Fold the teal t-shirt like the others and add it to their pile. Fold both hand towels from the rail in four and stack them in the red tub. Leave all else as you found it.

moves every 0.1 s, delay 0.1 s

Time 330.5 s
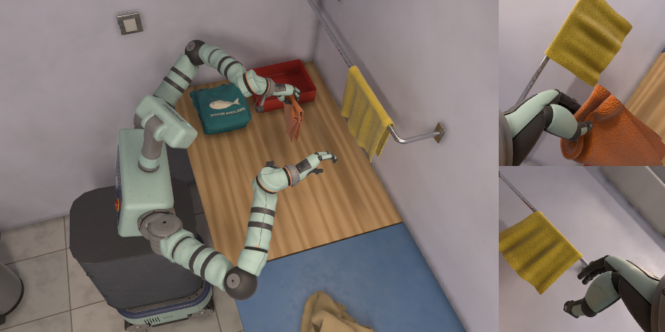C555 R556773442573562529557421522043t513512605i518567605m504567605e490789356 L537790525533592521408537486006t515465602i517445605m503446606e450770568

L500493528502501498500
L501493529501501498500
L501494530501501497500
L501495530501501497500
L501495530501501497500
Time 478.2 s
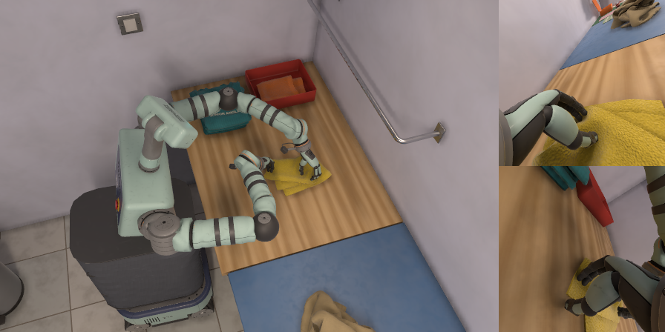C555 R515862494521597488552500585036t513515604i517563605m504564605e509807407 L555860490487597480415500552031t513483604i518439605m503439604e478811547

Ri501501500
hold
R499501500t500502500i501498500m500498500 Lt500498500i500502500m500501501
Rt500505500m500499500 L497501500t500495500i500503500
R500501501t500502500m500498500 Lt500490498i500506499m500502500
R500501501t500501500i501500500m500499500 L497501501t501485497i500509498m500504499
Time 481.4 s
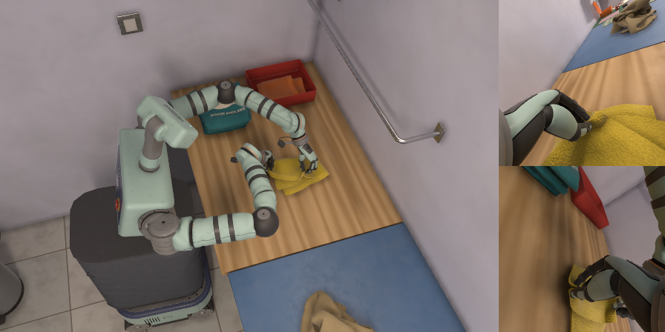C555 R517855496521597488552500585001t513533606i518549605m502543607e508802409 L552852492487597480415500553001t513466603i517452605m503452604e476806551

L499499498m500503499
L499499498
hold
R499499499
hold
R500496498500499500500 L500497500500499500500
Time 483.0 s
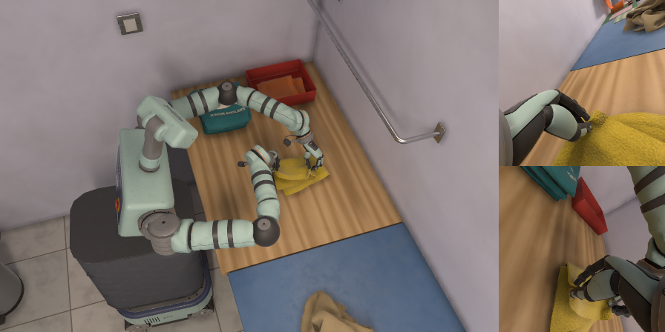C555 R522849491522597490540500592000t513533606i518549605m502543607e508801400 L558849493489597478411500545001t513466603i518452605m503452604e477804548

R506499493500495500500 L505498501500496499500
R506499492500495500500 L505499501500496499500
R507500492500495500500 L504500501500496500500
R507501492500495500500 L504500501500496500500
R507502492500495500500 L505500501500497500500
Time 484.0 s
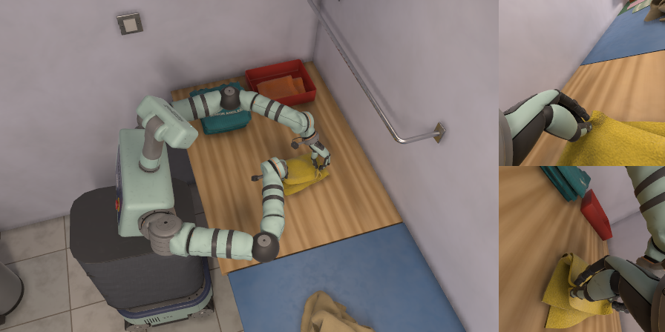C555 R531851483524597495520500598000t514534606i518549605m502543607e507806389 L566851494492597477405500533001t513466603i518452605m503452604e480805542

hold
R499499499
hold
hold
R499499500 L498499500
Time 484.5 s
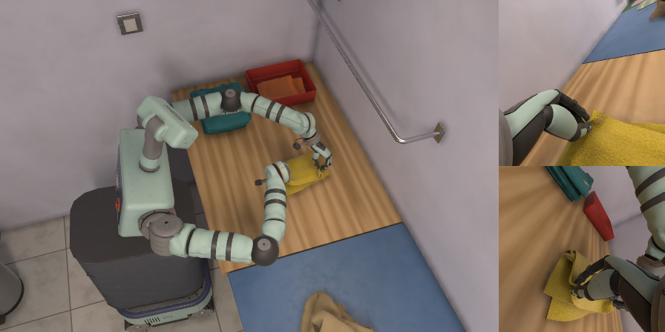C555 R533853481524597496517500599000t514537605i518550605m503537604e507807387 L567852495492597477405500531001t513466603i518452605m503452604e480806541

hold
hold
R499499499
hold
hold
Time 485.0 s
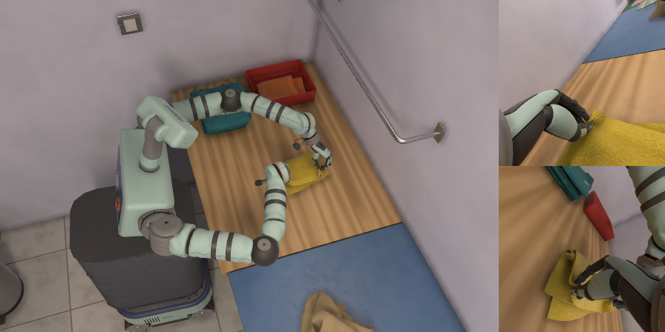C555 R533853481524597496517500599000t514537605i518550605m503536604e507807387 L567852495492597477405500531001t513466603i518452605m503452604e480806541

hold
R501501501500501500500 L501502502502496499500
R503504502500503500500 L503505503503493499500
R504505502500504499500 L503505503503493499500
R503504502500503499500 L503505502503493499500
R502503502500502500500 L501505501503494499500
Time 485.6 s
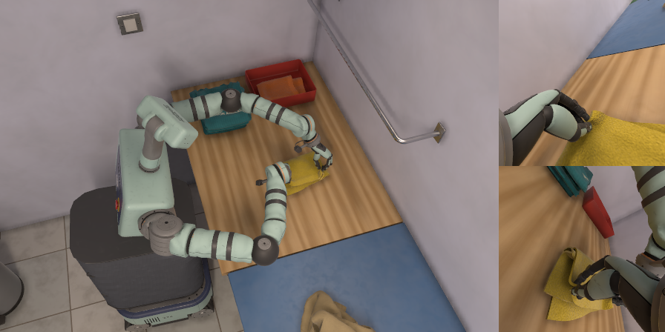C555 R534855481524597495520500598000t514537605i518550605m503536604e507808388 L569855496495598480403500523001t513466603i518452605m503452604e480805540

R500503501500502500500 L499505501503496499500
R499503500 L499504500
R500503500 L499503500
R500503500 L498503500
R499503499 L498503500
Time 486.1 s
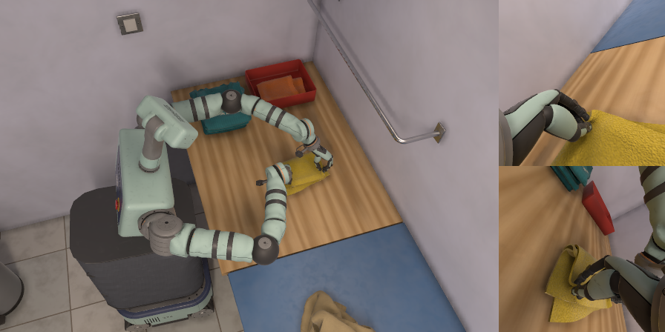C555 R535858482524597494523500597000t514537605i518550605m503536604e508810389 L570858496497598483401500517001t513466603i518452605m503452604e481805539

R498501498t500509496i500494498m500502499 L500502500t501496499i500504499m500501500
R498500496t499502499i500494500m500506501 L502500499t500503501i500499500m500498501
R498499495t499490500i500501501m500514502 L502499499t500511502i500492501m500492501
R498499496t499495500i499496500m499508501 L502499499t500508502i500495501m500496501
R498499496t499490500i499502500m500512501 L503499499t500513501i500491500m500492500
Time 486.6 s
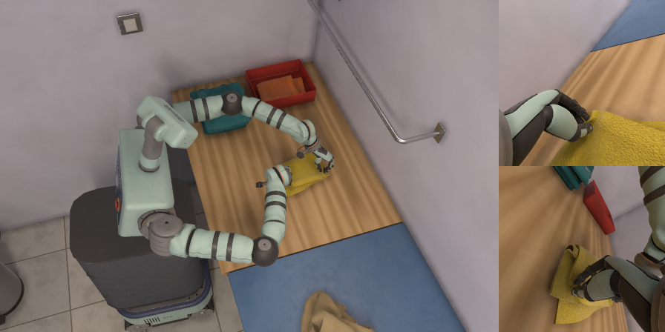C555 R535859481524597494523500597000t513535605i518550606m503541604e507810388 L571859496497598483401500517005t513468603i518451605m503450605e481807537

R498498496t500497500i499497499m500506501 L502498499t500508501i500498500m500499500
R498498496t500493500i500503499m501512501 L502498499t500512500i500494500m500494500
R498498496t500490500i500509499m501517501 L502498499t500514499i500493500m500492500
R499499497t500489500i500512498m501520500 L500499499t500514499i500493500
R499499499i500510498m501518500 Lt500511499
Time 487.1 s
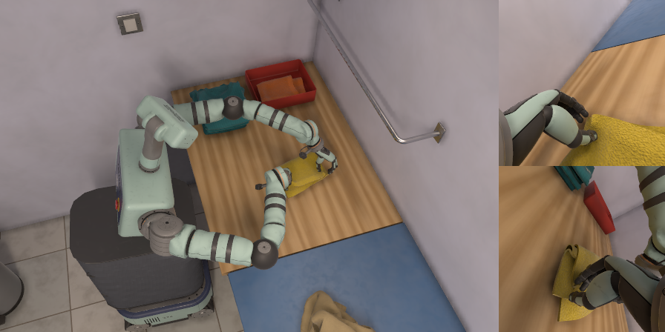C555 R534859478524597494523500597017t513525605i518556606m504553604e507810386 L573859496497598483401500517028t513483604i518441605m503441606e482808533

Ri499505498m501513499
Ri499501499m501508500 Lt500503500
Ri499498500m501504501 Lt500500501
Ri499496500m500501501 Lt500499501
Ri499494501m500500502 L498497500t500497501
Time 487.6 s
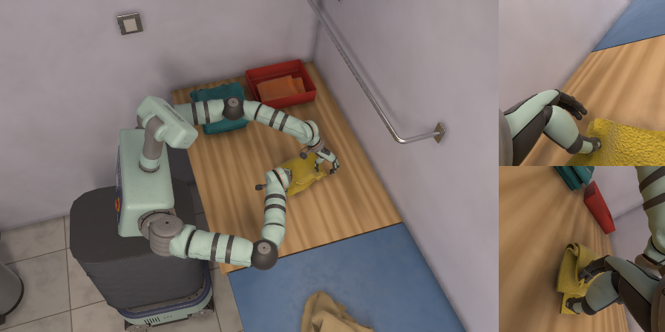C555 R535859478524597494523500597039t512517605i518568604m504569604e507810386 L574859496497598483401500517042t513491604i518437605m503436605e482809533

Ri499494501m500499502 Lt500496501
Ri499493501m500498502 L497498500t500495500
Ri499493500m500498501 Lt500495500
Rm500498500
Ri500495499m500499500 Lt499496500
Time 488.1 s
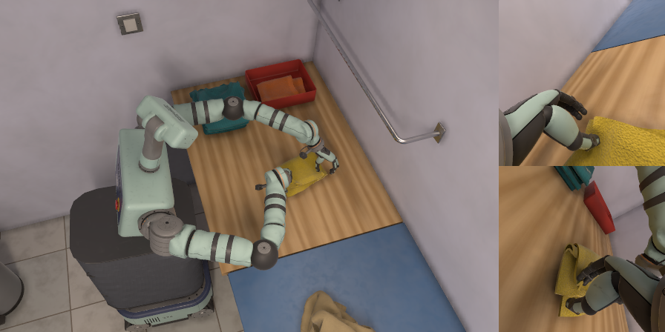C555 R534859478524597494523500597033t512517605i517562606m504563606e507810386 L573859496497598483401500517037t513486605i518437605m503436605e482808533

Ri500495499
R499498499 L498498500i500499500
R497496494 L499496500
R496495488 L500495500t500500499m500499500
R496495484i499498500m500501501 L500493500
R495496483m500501500 L499490501t500502500i500499500
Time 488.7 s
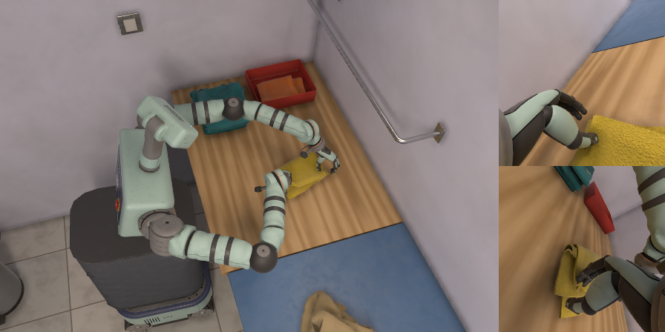C555 R534858475524597494523500597031t512517605i518560605m503562605e506809383 L574858496497598483401500517035t512484604i518436605m503436605e483808532

R494495483i499499500 L498488501
R495492482501501501500t500499500i500501500m500501500 L497488501500499500500t500504501i500497500m500498500
R496487482502504502500i500502500m501502500 L496486504502498500500i500498500e500490498
R497484481504507502500t500497500i500504500m501503500 L495482507503496500500i500497500m500497500
R497481480505509503500i500504500 L493478512503495499500t501502500
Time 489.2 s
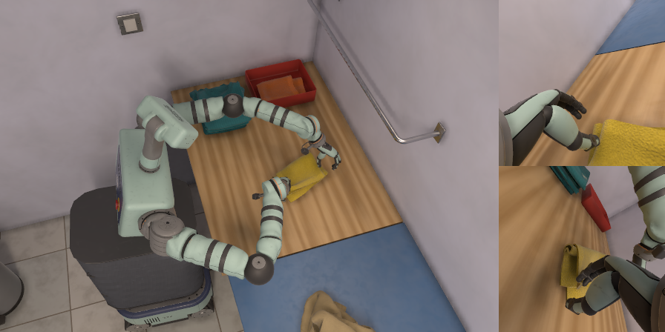C555 R532854465522597496527498596033t512517605i517561605m503564606e503807373 L574852497497599485401500515041t512488605i518434605m503434606e482804533

R498479478505509503500i500504500m500502500 L491477516504496499500t501502500i500498500m500498500
R500478477504508503500t500498500i500504500m500502500e487485478 L490476519504496500500t500503500i500497500m500497500
R501477475505508503500t500497500i500505500 L489477521504495500500
R502475474506509503500i500505500m501501499 L488477521504495500500t500503500i500497500m500497500
R503473471507509503500t500497500i500505500m501502499 L486478522504494500500t500503500i500497500m500497500
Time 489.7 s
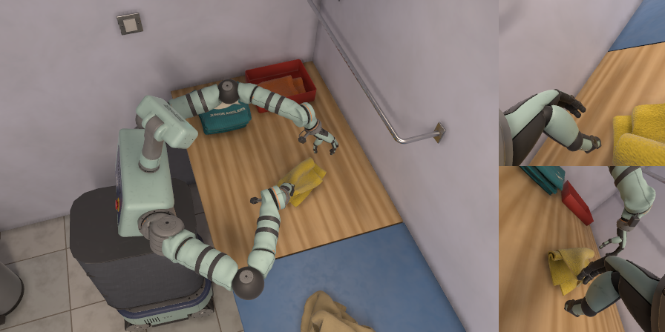C555 R532842452517599503543490590042t512513605i518566605m503568606e495800360 L570840507500600492400500505048t513491605i518430605m503430606e479794541

R504471468507509503500i500505500 L483478523504494500500
R505469467507509503500t501497500i500506500m500502500 L481477525504494500500t500503500i500497500m501497500
R506466465507509502500 L478478528504494501500
R506469467507509502500 L479480526503495501500e485485516
R504481480t500499500m500499500 L487488515m500499500e492490507
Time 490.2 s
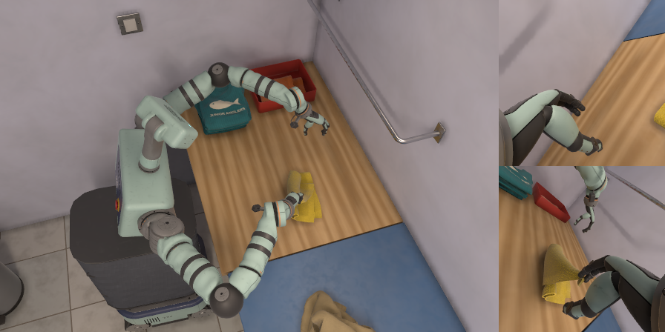C555 R535826434514598515558480579050t513510605i518572605m504572605e481792346 L561829521500600499400500494055t513494605i518427605m504427605e471784552

Ri499501500m500498500 L495496505e499498500
R501499500500500500500 Le502502498
Ri499499500 L500499500500499500500
Rm500498500 L498498500
hold
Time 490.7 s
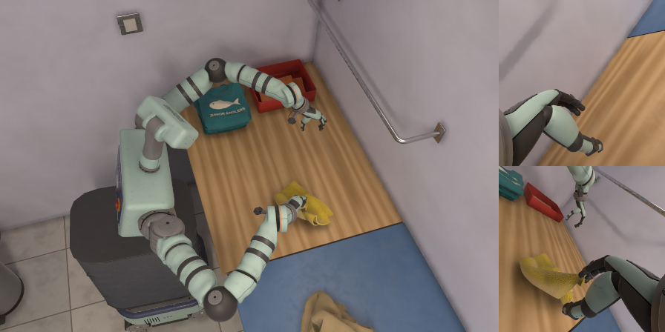C555 R536823430513598517561479577050t513509605i518572605m503571605e477791343 L559827524500600500400500492056t513495605i518426605m504426605e468781554

Ri499499500
Ri499499499m501498499
R499499501 L500499500
Ri500499500 L500499500
hold
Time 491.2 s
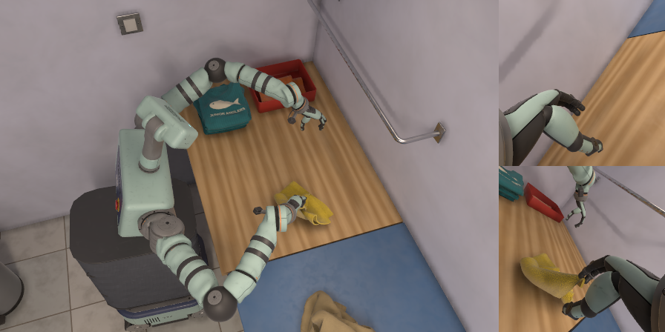C555 R535823431513598517561479577048t513509605i517570605m503569605e477791343 L559827524500600500400500492056t513495605i518426605m504426605e468780554

Rm501500500
hold
Rm500501501
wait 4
R492501503498500503500
R486504506497499506500
R484505508497499507500m501501500
R484505508496499506500
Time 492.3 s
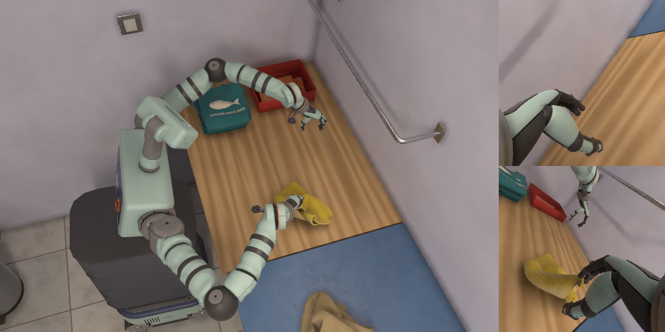C555 R532825432508599514561483577048t513509605i518570605m503569605e478791344 L559827524500600500400500492056t513495605i518426605m504426605e468780554

R484506508496498506500i499499500
R485507508496498507500
R485508508496499507500
R485509508497499507500
R485509508497499507500
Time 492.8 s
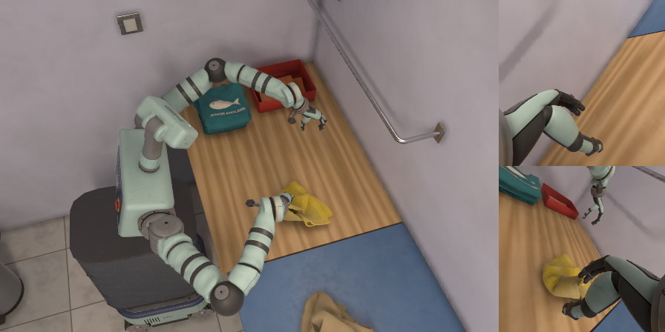C555 R524829436496600507560497580049t513509605i518570605m504569605e482791347 L559827524500600500400500492056t513495605i518426605m504426605e468780554

R485509508496498507500m500502500
R486510508496498507500i500498500
R486511509497498506500
R486511509497498506500
R486512509497498506500
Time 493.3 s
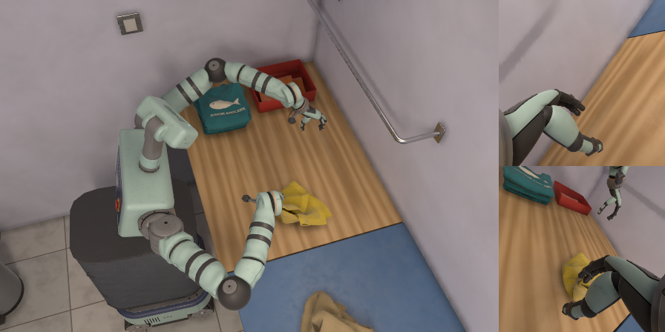C555 R516836440482598501557510581049t513509605i518570605m503570605e486792351 L559827524500600500400500492056t513495605i518426605m504426605e468780554

R487513508496498505500
R487514508496497506500
R486516509497497506500
R487517509497498505500i499499500
R487517509497498505500e511506515
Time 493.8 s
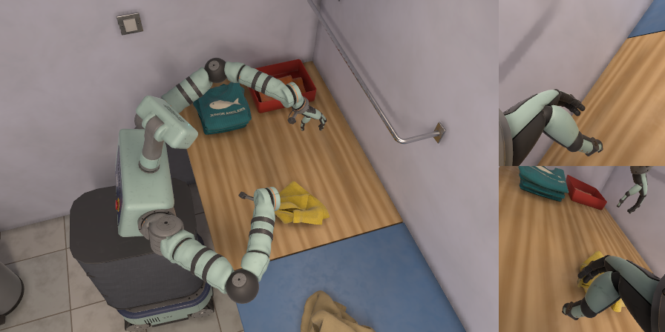C555 R509844445471596493552522583049t513509605i518570605m503570605e492795356 L559827524500600500400500492056t513495605i518426605m504426605e468780554

R487518509497497506500
R488519509497497506500m500500501
R489518509497498505500
R493510505498499503500
R497502501
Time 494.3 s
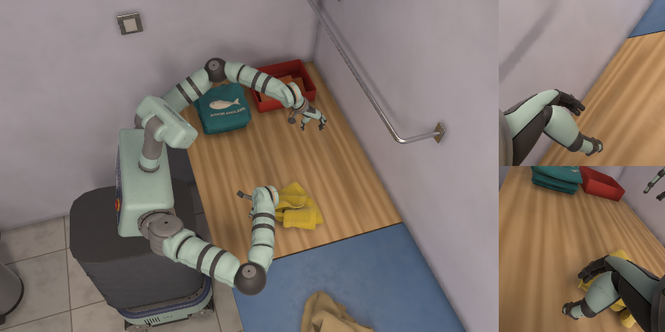C555 R502855450462591486545532583048t513509605i518569605m503570606e497799363 L559827524500600500400500492056t513495605i518426605m504426605e468780554

R498499500 L498498500
Rm501501500
Ri500501500m500500499
Rt505502500i500504500m500501500
Rt528517498i501519497m500512501
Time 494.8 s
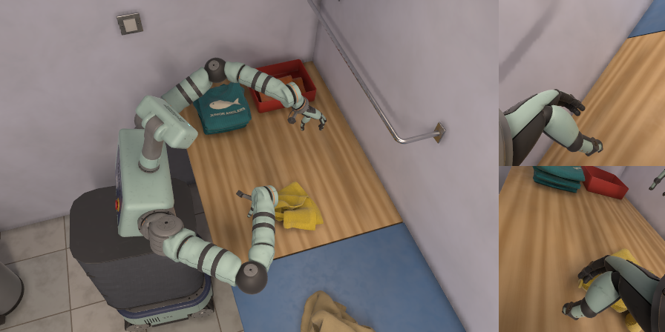C555 R502856450461591485545533583048t513509605i518570605m503570605e498800364 L559827524500600500400500492056t513495605i518426605m504426605e468780554

Rt544537487i503535489m500533498
Rt541555472i504542480m501549487
Rt514562461i504532480m501544482
Rt494549467i502516488m501525485
Rt487529479i501507494m500510492
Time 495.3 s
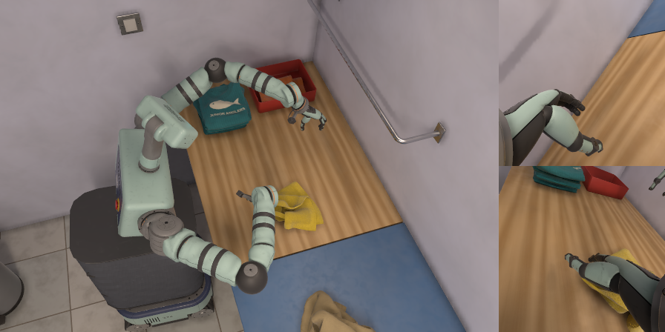C555 R502856450461591485545533583038t561567576i522614587m504620594e498800364 L559827524500600500400500492056t513495605i518426605m504426605e468780554

Rt492511492i501502499m500504496
Rt495498504i501496504m500478513
Rt493490512i502484513m500430511
Rt486485515i502479515m501410479
Rt481484512m501431454
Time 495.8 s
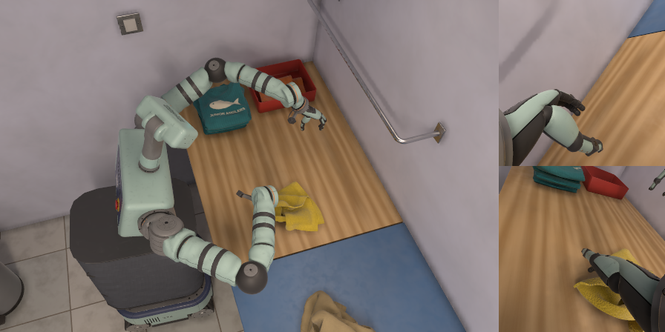C555 R502856450461591485545533583004t546580571i524609592m504583606e498800364 L559827524500600500400500492056t513495605i518426605m504426605e468780554

hold
Rt490493503i500493503
Rt496498500
Rt498498500i500496502m500500495
Rm500501496
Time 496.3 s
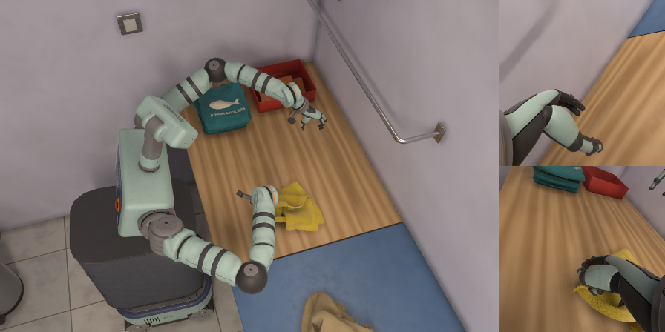C555 R502856450461591485545533583000t528567579i524593601m505533558e498800364 L559827524500600500400500492056t513495605i518426605m504426605e468780554

R499498500 Lt500501500
R499494500 L495498497500501500500t500499500i500502500m500501500
R499488500500501499500 L490497494500502501500t500502500i499500500
R499484500501502498500 L486496492500503501500t500501500i500501500
R498484500 L485495490500503501500t500495500i500504500m500502500
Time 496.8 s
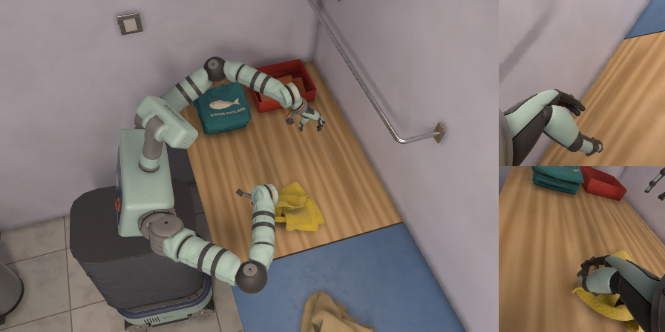C555 R502853450462591486546532583000t527566579i524592602m505534554e498799364 L557827522499600500400499494055t513495605i518427605m504427605e467780555

R499485500501501498500 L485496488500503501500t500499500i500501500m500501500
R500485499501501498500 L485498488500503501500t500499500i500502500m500502500
R500486499500501499500 L485498488500503501500i500498500m500500499
R500486500500502499500 L484498487500503501500t500502500i500499500
R501486500501503498500 L483498486500503501500t500500499i500501500m500501500
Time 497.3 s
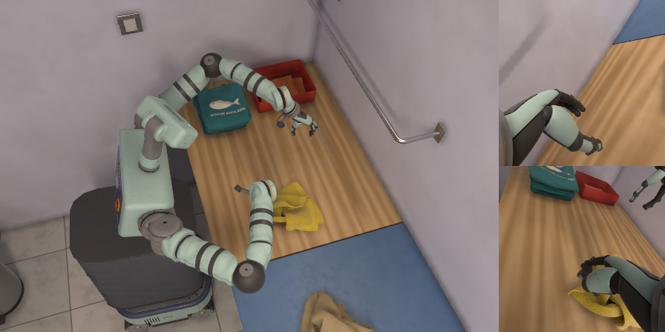C555 R502845450464593488549530582000t527566579i524592602m505534554e496795362 L549826516498600500400498500052t513494605i518429605m504428605e464777557

R501487499501503497500 L483498485500503501500t500502500i500501500m500500501
R505487496501505496500 L483499484500504501500t500501500
R512486492501507495500 L482499482500504501500t500495500i500504500m500502500
R519485488500508495500 L480500480499504501500t500497500i500500499m500501500
R525486486500508495500 L479501479499504501500i500502500m500502500
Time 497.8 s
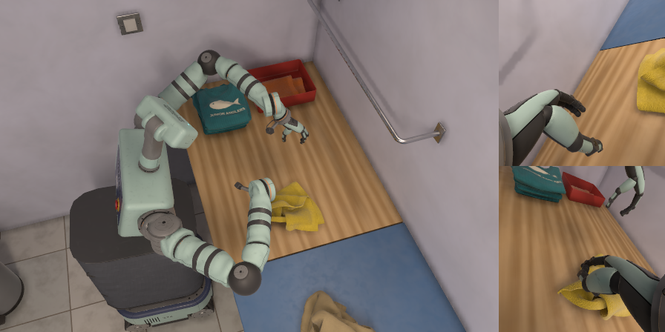C555 R507838447470595493558524577000t527566579i524592602m505534554e493791360 L539826507497600501400497507050t513493605i518431605m504429606e462775558

R529487485501508494500 L479501479500504501500i500498500m499500500
R531488484501508494500 L480501478500504501500i500499501m500501500
R531490484501509494500 L480502477500504501500t500499500i500499500
R530492486501509494500 L480502478500504501500t500500499i500501500
R527494490500509494500 L481502479500504501500t500498500m500501500
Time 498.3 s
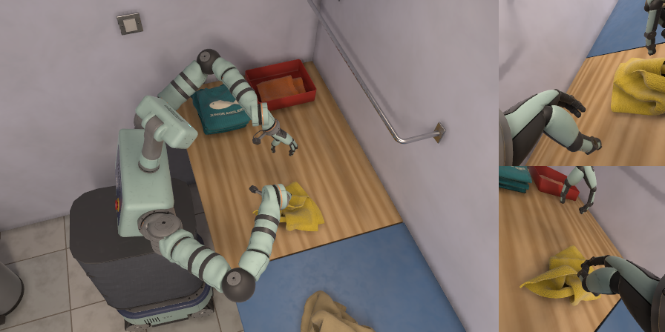C555 R524833439479598499572517567000t527566579i524592602m505534554e489789355 L528828494495600501401495514049t513492605i518430606m504430606e462772557

R524497493499509494500 L482502480500504500500t500499500
R521499495499510495500 L482503480500504500500
R520501496499511495500 L482503479499504500500
R520503496499511494500 L483503479499504500500
R519504497499511494500 L484504480500504501500e506498489
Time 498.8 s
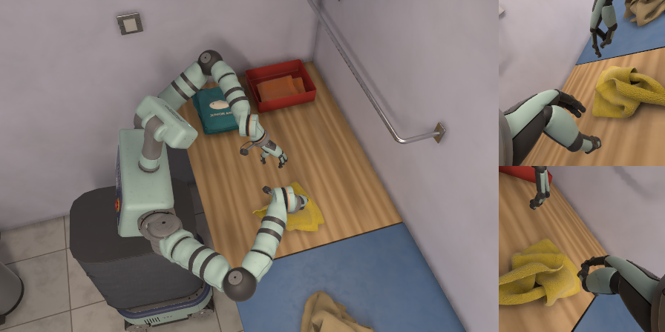C555 R538833435488599500585510552000t527566579i524592602m505534554e490790355 L519830483495600501402495522047t513491605i518431605m503431606e463770553

R518505498500510495500 L484505480500505500500e506497487
R518507499500510495500 L484505479500505500500t500499500i500501500
R518509500499511494500 L485506479500504500500
R517511501499511494500 L486506480500504500500
R511508501499508496500 L489504487499503500500
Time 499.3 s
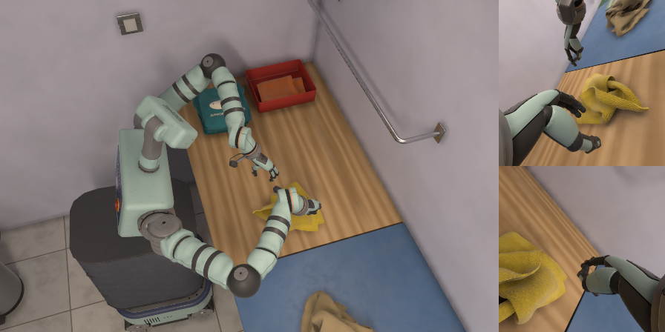C555 R549838434498600501594502533000t527566579i524592602m505534554e493792359 L511834471495600502405495530046t513490605i518431605m503431606e466768546

L495500495
R499498501
hold
hold
hold
hold
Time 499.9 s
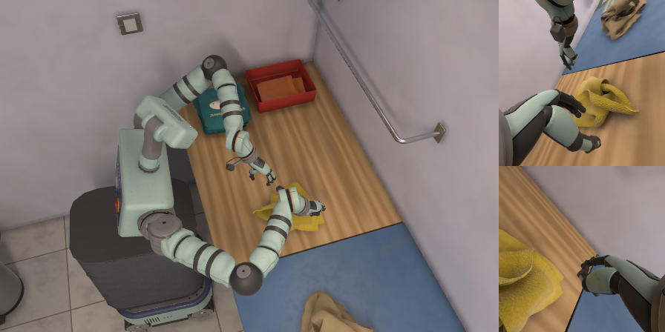C555 R551840434500600500596500528000t527566579i524592602m505534554e494793360 L509834468495600501405495532046t513490605i518431605m503431606e467768544

hold
R498498501
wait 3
Rt500497503i499500500m500499501
Rt499483516i497499501m500499514
Rt493454527i495498502m499513539
Rt490440523i494497502m499537548
Rt488441510m499555537
